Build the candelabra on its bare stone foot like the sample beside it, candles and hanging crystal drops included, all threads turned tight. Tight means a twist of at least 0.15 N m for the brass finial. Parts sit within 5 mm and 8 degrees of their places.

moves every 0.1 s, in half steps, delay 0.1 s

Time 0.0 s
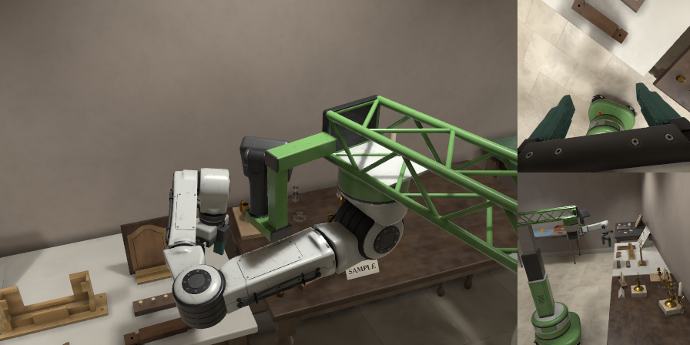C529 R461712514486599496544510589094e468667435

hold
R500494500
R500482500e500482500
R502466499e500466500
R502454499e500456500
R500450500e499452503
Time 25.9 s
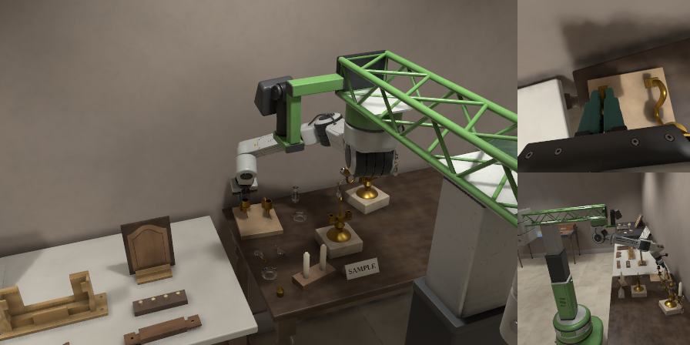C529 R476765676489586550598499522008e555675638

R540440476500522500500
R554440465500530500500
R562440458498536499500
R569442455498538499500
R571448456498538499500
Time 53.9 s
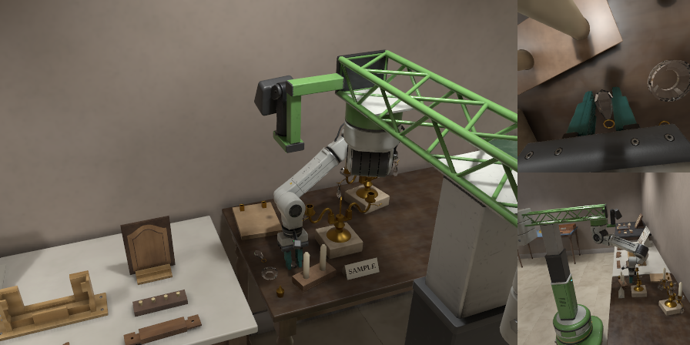C529 R522785596503600491405500469027e578679637

R464458470520522506500
R459460463524526506500e455528495
R460466461525528504500
R459468463526528502500
R459468463524528501500
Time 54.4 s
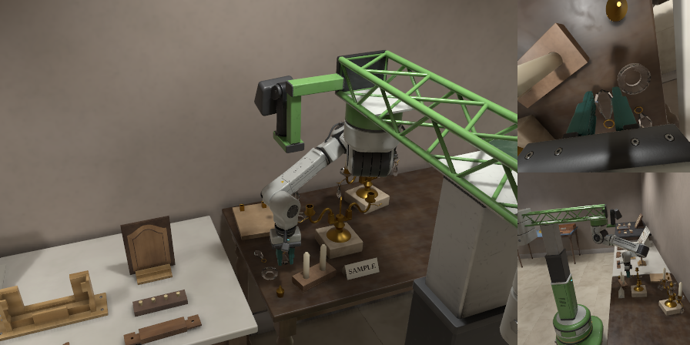C529 R513774588500600508401501489027e568683637

R460470464525526500500
R461472466525526500500
R462472469526528498500
R463472472525528495500e387506461
R463474476523526494500e383484461
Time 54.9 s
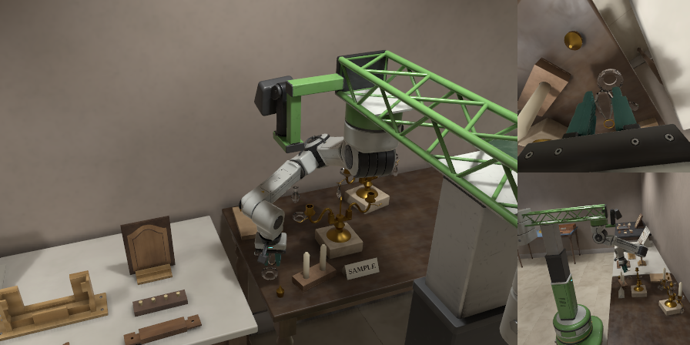C529 R503766579505595530401500514027e544693629

R463476485523526494500e394476461
R472482506523526494500e420472467
R484490526524526492500e443468479
R503494542523526491500e464468490
R518496548522526489500e478468500
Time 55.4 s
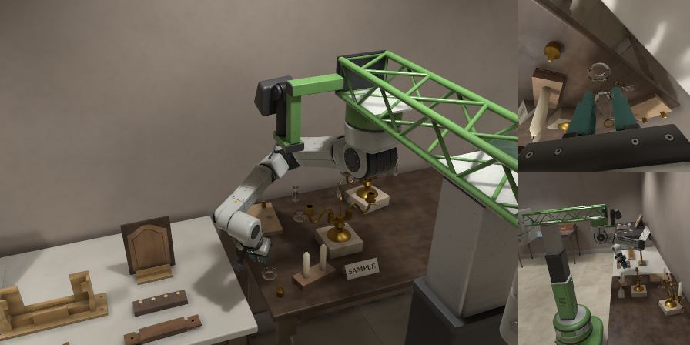C529 R495761579520586548408500538027e519686621

R528496551520526488500e486470502
R532496551521526486500e487470502
R537494551521528486500e486466502
R537494551519528485500e482462500
R538494549520528483500e487470500
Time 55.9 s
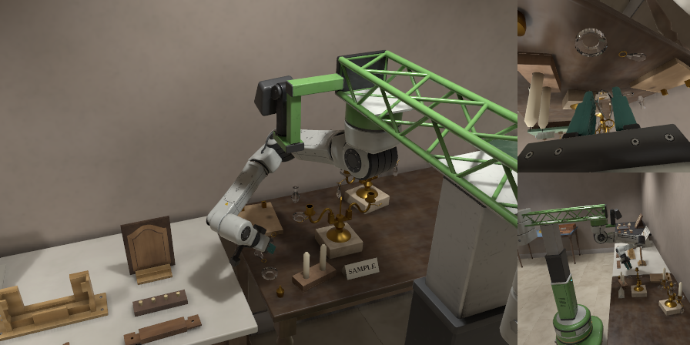C529 R502760592542572555420501560027e515678621

R538494549518526482500e491478500
R540494548516526481500e496482503
R540494548516526481500e504496505
R537494542514524482500
R532494535510520485500
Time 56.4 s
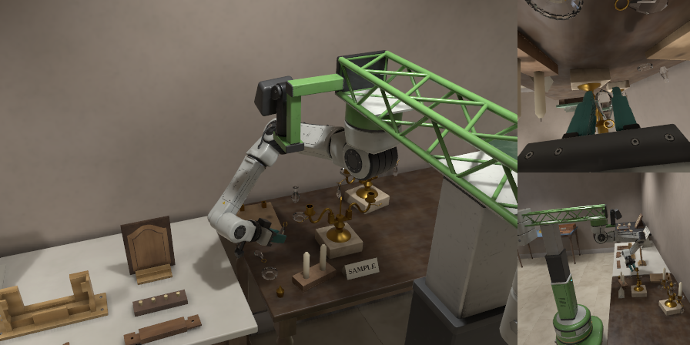C529 R513759606568552552440500580027e514673622

R517498520506512492500
R506500505
hold
hold
R510506503501500498500
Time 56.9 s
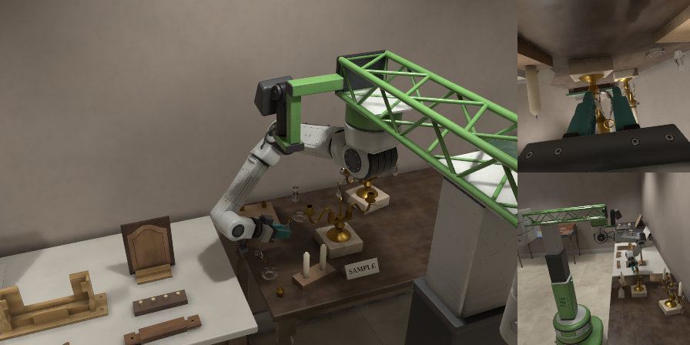C529 R517758610575546548446500584027e515674623

R518514505
R521516507
R520514506
R518512505501500498500
R516512504
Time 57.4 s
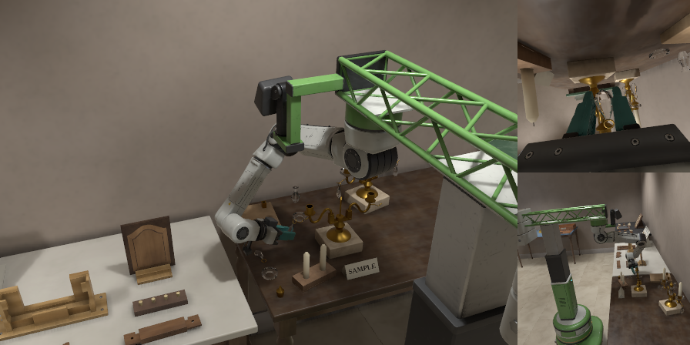C529 R521762611575545548446500584027e518676623

R516512504
R514512503
R509506500
hold
R500500500
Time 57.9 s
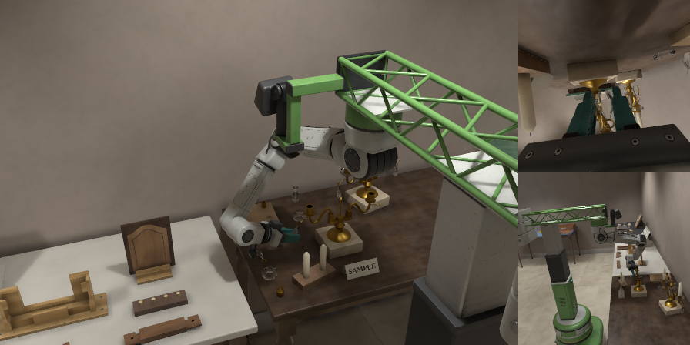C529 R524764612575544548446500584027e519678624

hold
R500500500500500500516
hold
hold
hold
hold
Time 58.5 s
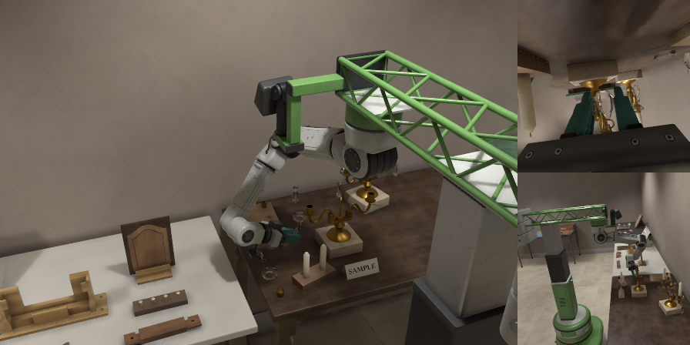C529 R524764612575544548446500584036e519678624

hold
hold
hold
hold
hold
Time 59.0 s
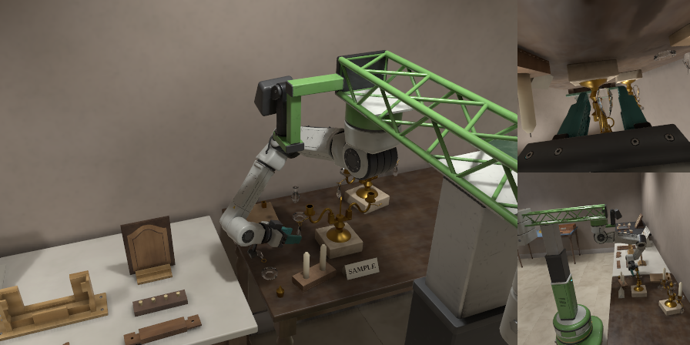C529 R524764612575544548446500584043e519678624

hold
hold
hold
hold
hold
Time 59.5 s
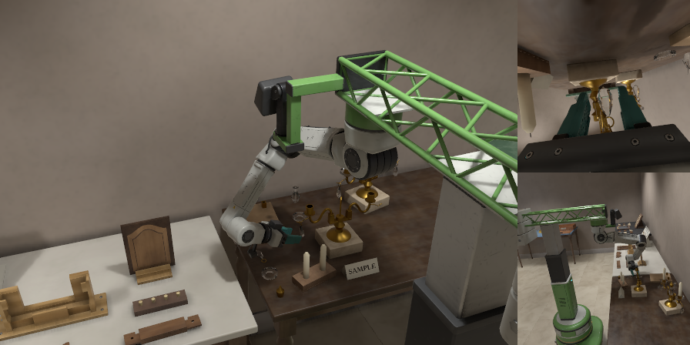C529 R524764612575544548446500584043e519678624

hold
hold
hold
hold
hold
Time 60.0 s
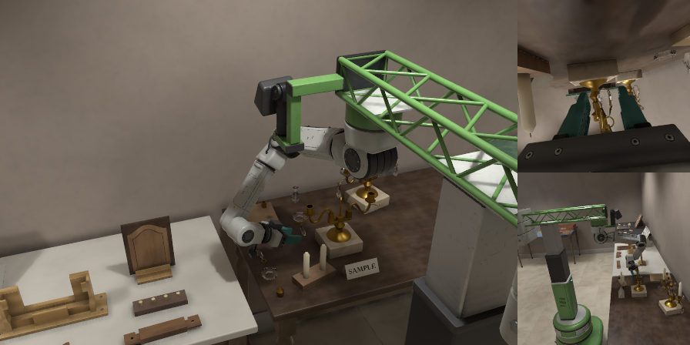C529 R524764612575544548446500584043e519678624

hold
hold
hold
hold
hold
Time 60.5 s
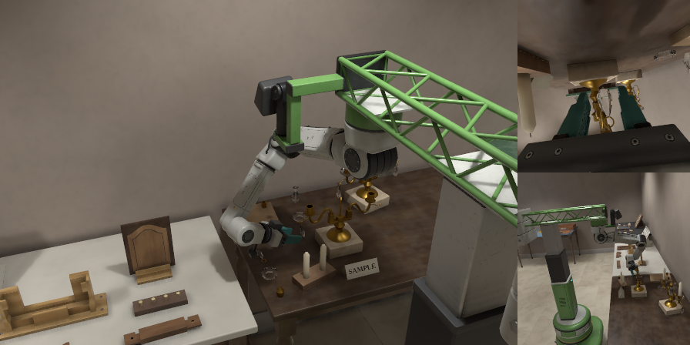C529 R524764612575544548446500584043e519678624

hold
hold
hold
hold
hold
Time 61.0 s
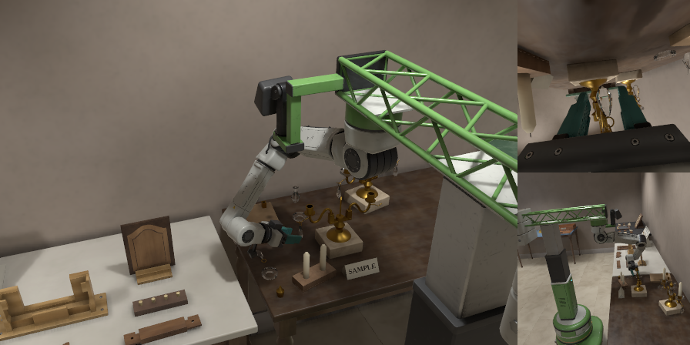C529 R524764612575544548446500584043e519678624

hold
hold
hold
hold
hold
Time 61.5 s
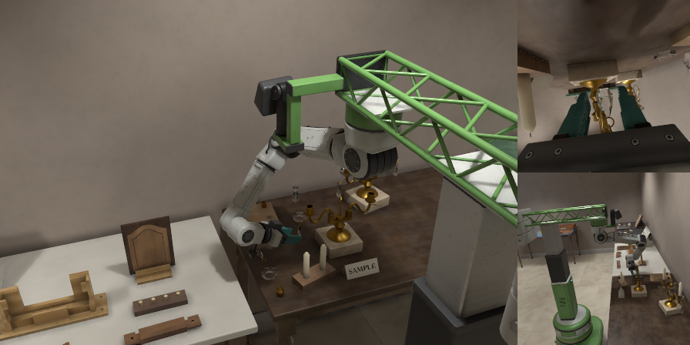C529 R524764612575544548446500584043e519678624

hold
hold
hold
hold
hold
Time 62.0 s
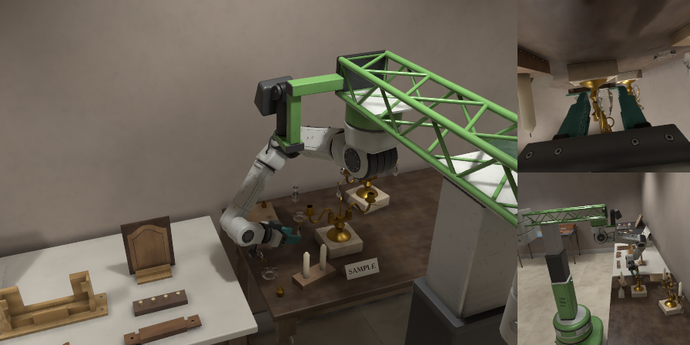C529 R524764612575544548446500584043e519678624

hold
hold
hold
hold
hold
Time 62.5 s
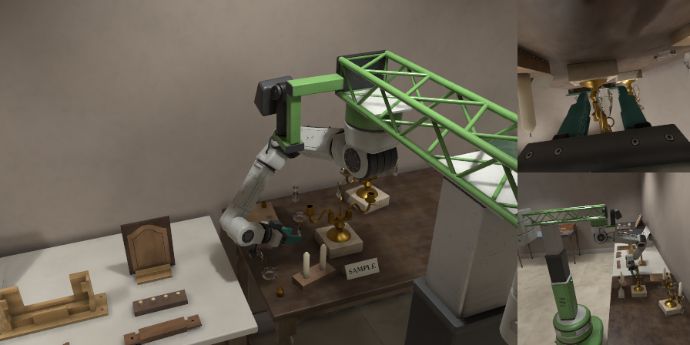C529 R524764612575544548446500584043e519678624

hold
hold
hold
R489478492
R477458484
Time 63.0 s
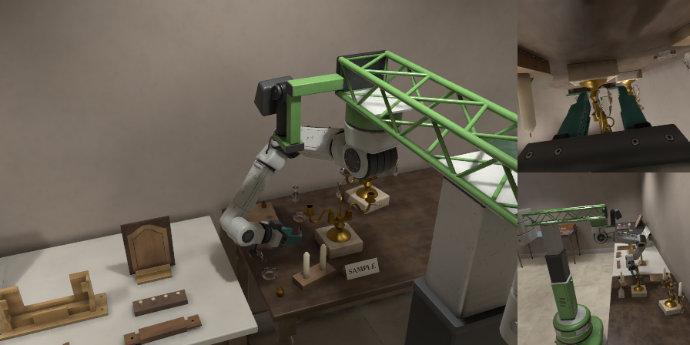C529 R524764612575544548446500584043e519678624

R470446480
R469448482501502503504
R472464485495510509500
R478482491493518514500
R484498496490524520500
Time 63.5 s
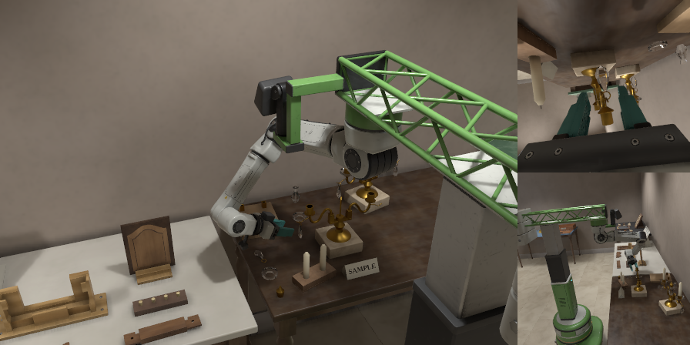C529 R517753608575548546448500586043e516670624

R486508497488526523500
R485512499490528524500
R485512499492528525500
R487514500493526526500
R487514500493526526500
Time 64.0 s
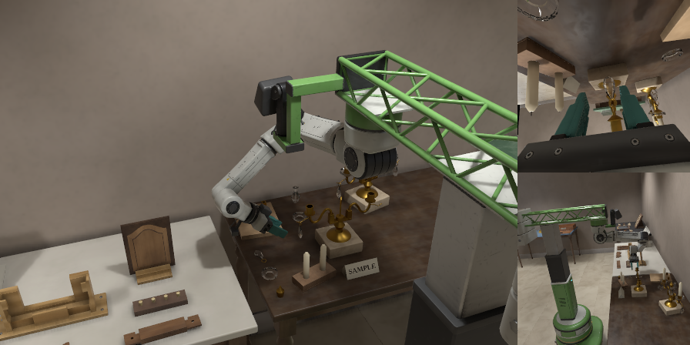C529 R512754607572566522470500595047e527668631

R484514501493526526500
R485514503495526527500
R485512503497528528500
R484512501500528527500
R483512502501526528500e554512513
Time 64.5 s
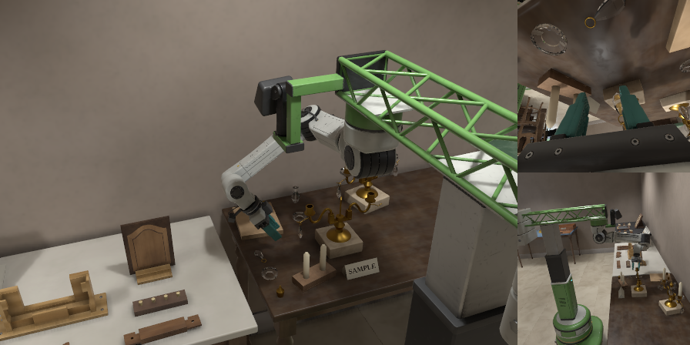C529 R508758607556583503495500600047e540668636

R483514502501526528500
R482514504501526528500
R481512506504528527500
R484510505507528526500
R484510505507526526500
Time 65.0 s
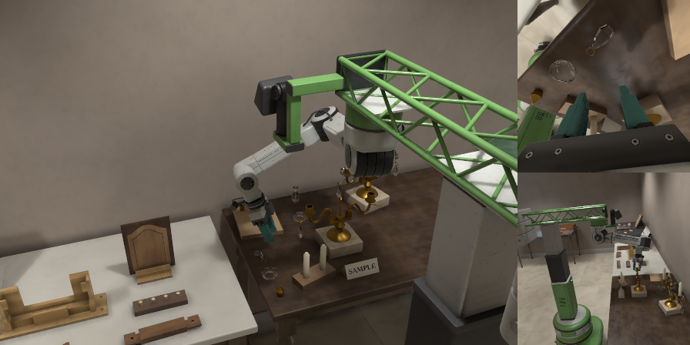C529 R503762608533594493520500598047e554671639

R481510506507526526500
R482510509509526525500
R482510509512526524500
R482510509512528524500
R484510510513528523500
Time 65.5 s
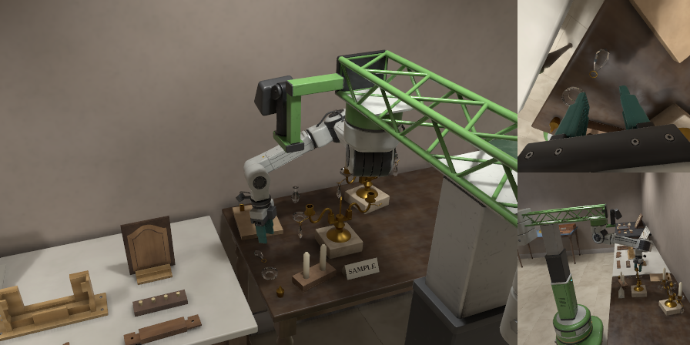C529 R498765611506600497546500589047e566674639

R484510510513526523500
R484508510516526522500
R485508512518528521500
R485508512518528521500
R485508512517526520500
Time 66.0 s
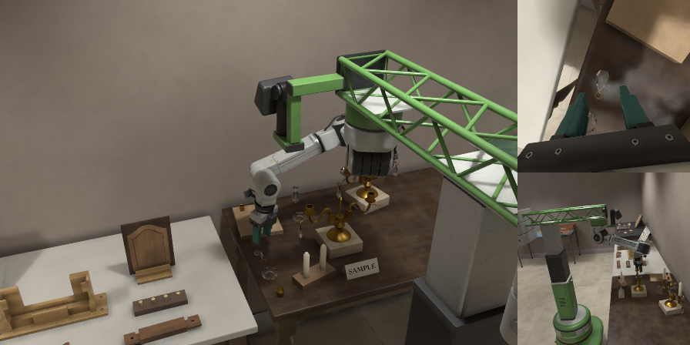C529 R494768613488599511565500576047e570677639

R486506513519526519500
R487506511521526516500
R487504511519526515500
R488504510518522514500
R495502506511514508500
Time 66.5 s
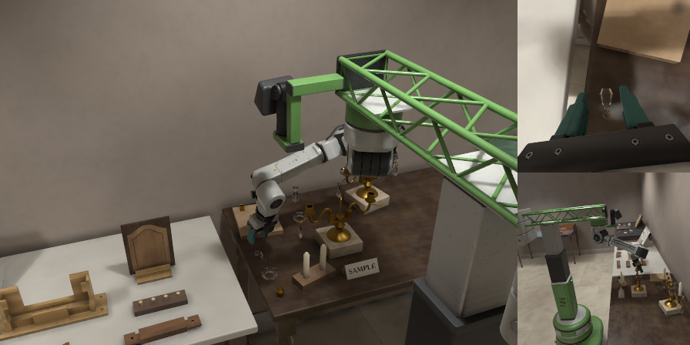C529 R490770617477591533583501556047e571687635

hold
hold
R503522499501504498497
R503544499499508497500
R503556499499508497500
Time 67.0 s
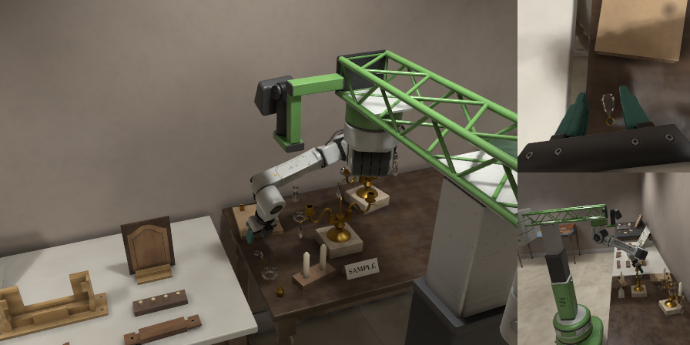C529 R490771617477590538586500551047e571689634

R503556499
R502546501500502500497
R502532501500500500497
R500516500500500500497
R500504500500500500496
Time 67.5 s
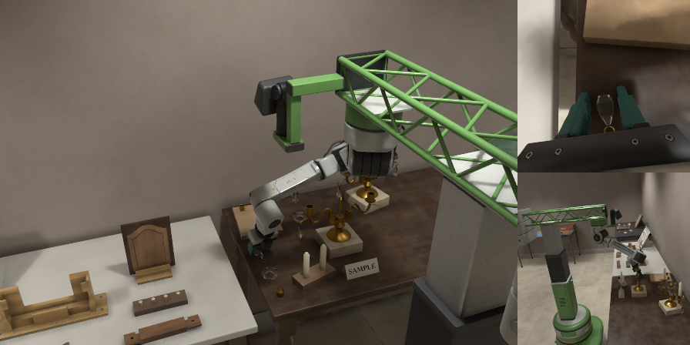C529 R490785618480590539588499548041e569697631

R500500500
R500500500500500500497
hold
R500500500500500500497
hold
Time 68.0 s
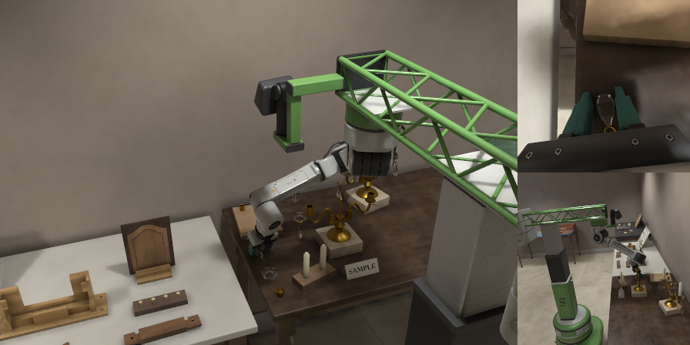C529 R490785617480590538588500548034e569697630

R502500501500500500497
hold
R502500501501500498497
R500500500
R500500500500500500497
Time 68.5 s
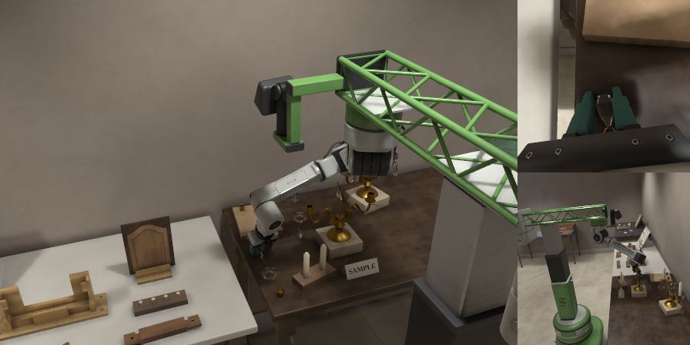C529 R490785617480590538588499548028e569697630

R500500500500500500497
R500500500500500500497
hold
hold
R504478502500502500500
R506456505498504499500
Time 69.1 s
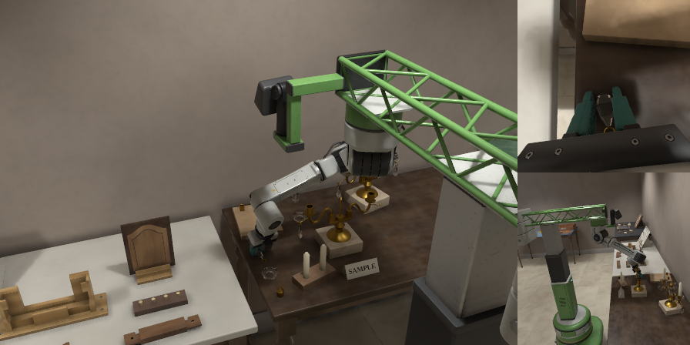C529 R490785617480590538588499548027e569697630

R514440512496508498500
R523432516495512497500e524458519
R531420523493516496500
R537412528489518494500
R542408531488520496500
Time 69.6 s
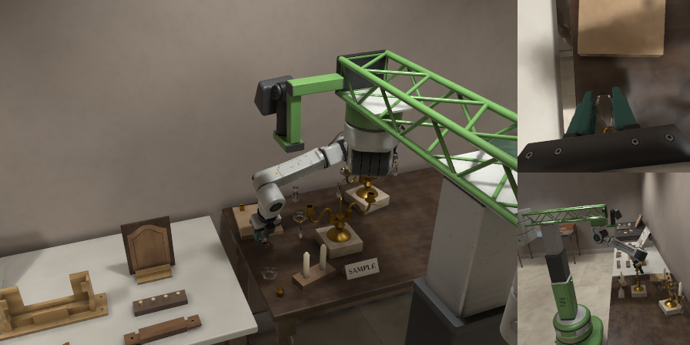C529 R495769621485592536592500540027e575688635

R542406531488520496500
R541406533488520496500
R541406533488522496500
R542406531488522496500
R545406530488522498500
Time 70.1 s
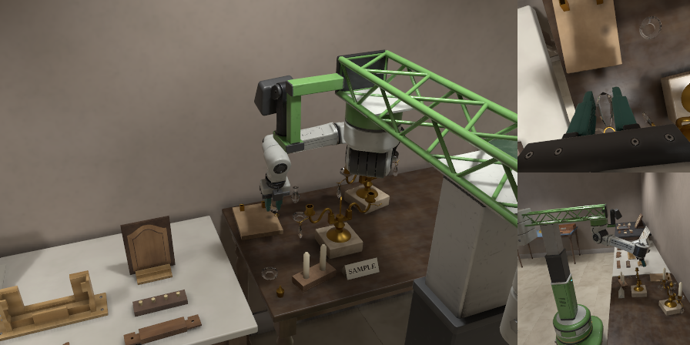C529 R506743630494596528598500522027e588674637

R551410531486524497500
R559416533485526499500
R567428531482528500500
R577440529482532500500
R583452527482532500500
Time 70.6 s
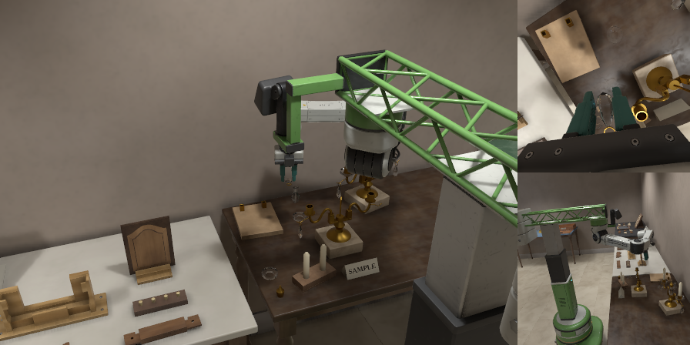C529 R521720638500599515600500499027e604662634

R586466525481532501500
R590478522482532504500
R593488521482532504500
R595494518482532504500
R593500517483532507500
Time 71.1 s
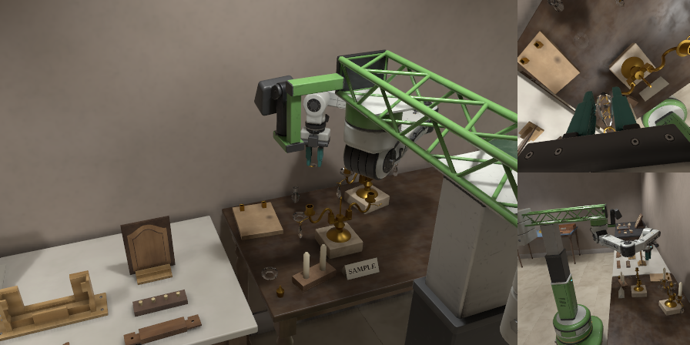C529 R545712645500600498595500469027e624660623

R593504517485532508500
R591506516484532510500
R590512513484532510500e550528438
R590522509486532510500e544534437
R588534505486532510500e536538440
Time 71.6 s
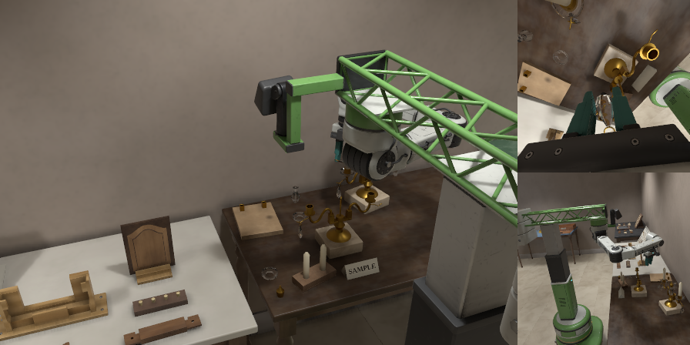C529 R572714649487598483580500439027e642667603

R585544501487532511500
R581556497489530512500
R579564492489530512500
R572574488489528512500
R566580485491526513500
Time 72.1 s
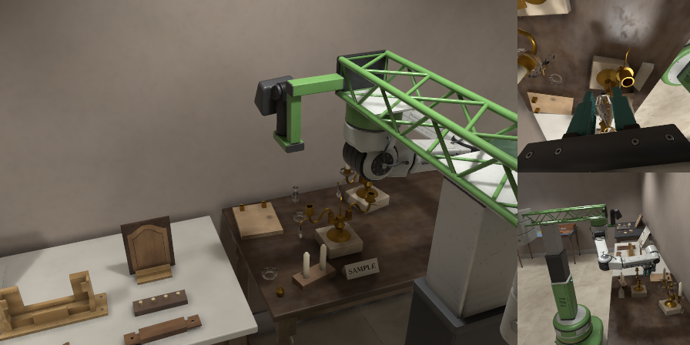C529 R593726649472593478561500421027e648677589

R562582485494526512500
R560582484494524511500
R558582483494524511500
R556576484494522511500
R544560489497518510500
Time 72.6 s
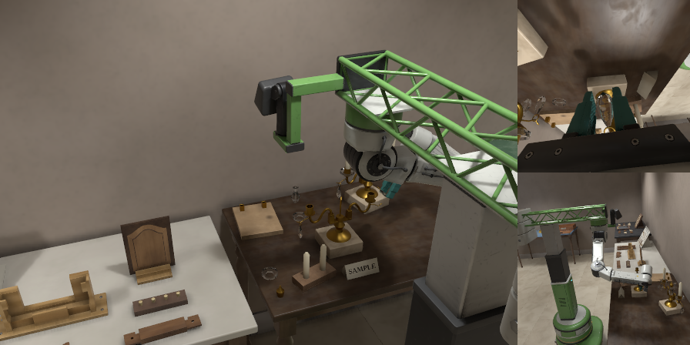C529 R609748645456587480541500409027e649690575

R531540493499512506500
R516520495499506502500
R505506498
R500500500500500500500
hold
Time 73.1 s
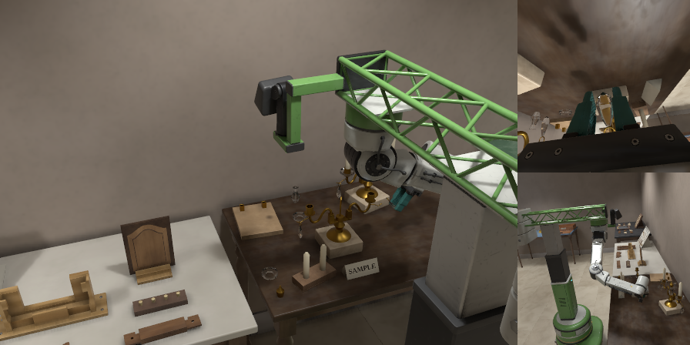C529 R617758643449585483531500405027e648695571

R498500499
R490506497
R482512495499502502500
R478514495
R480514494
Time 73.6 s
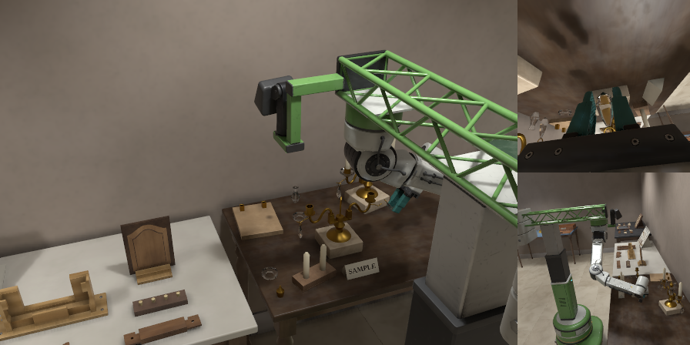C529 R614760642448584483531500405027e647696571

R485512494499500502500
R485510494
R485512494
R487512495
hold
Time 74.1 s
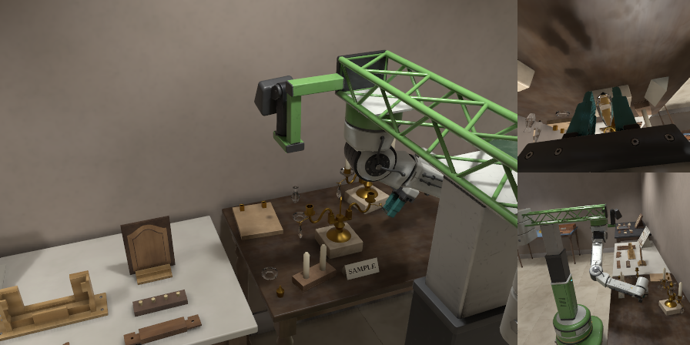C529 R610763641448584483531500405027e646699570

hold
R500500500
Re496508498
hold
hold
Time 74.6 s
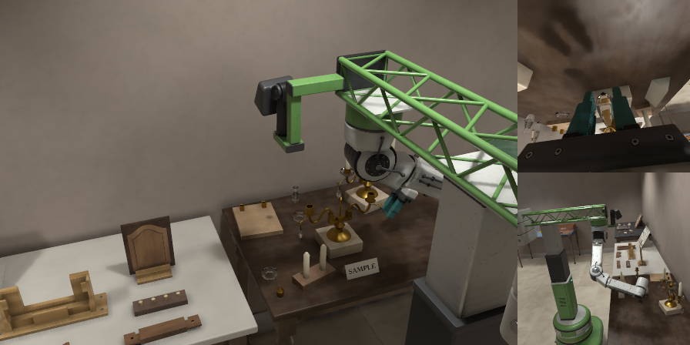C529 R609764641448583483531500405027e646700570

R500498500500500500516
hold
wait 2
R500500500
hold
R500498500
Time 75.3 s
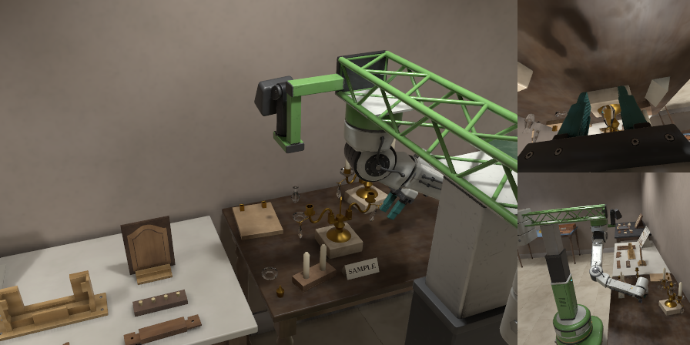C529 R609764641448583483531500405043e645700570

R504482500
R512464504
R518448505
R517442507
R513450505
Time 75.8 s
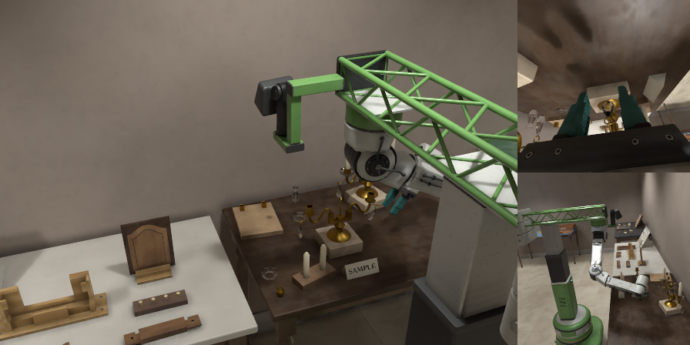C529 R611757641448584483531500405043e647697570

R510464503
R506480501
hold
hold
hold
